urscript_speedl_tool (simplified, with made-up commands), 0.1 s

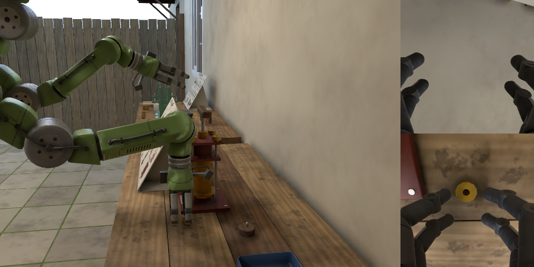R -56 455 827, -1 100 0, 14 0 -99, 36, tips 18 -26 146, 18 26 146, -18 26 147, -18 -26 147. L -85 113 1191, 80 41 43, -47 0 88, 102, tips 19 59 146, 18 -59 147, -18 -59 147, -18 58 147. Base. Camera 482, 0 25 97, 100 0 0

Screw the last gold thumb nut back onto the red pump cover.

right: speedl(in_tool([0.003, 0.003, 0.045, 0.00, 0.00, 0.00]), a=5)
right: rq_move(182)
right: set_thumb([0.000, 0.000, 0.000])
right: set_index([0.000, 0.000, 0.000])
right: set_middle([0.000, 0.000, 0.000])
right: set_ring([0.000, 0.000, 0.000])
left: speedl(in_tool([0.000, 0.000, 0.000, 0.00, 0.00, 0.00]), a=5)
left: rq_move(48)
left: set_thumb([0.000, 0.000, 0.000])
left: set_index([0.000, 0.000, 0.000])
left: set_middle([0.000, 0.000, 0.000])
left: set_ring([0.000, 0.000, 0.000])
set_base([0.000, 0.000, 0.00])
